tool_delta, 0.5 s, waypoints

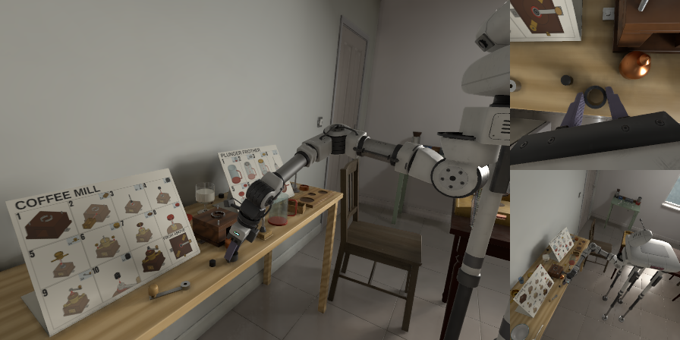R -58 460 768, -36 92 14, 37 1 93, 39. Base. Camera 490, 1 24 97, 100 -3 0

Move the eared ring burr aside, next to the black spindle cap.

R496500506500500500461 B500500500
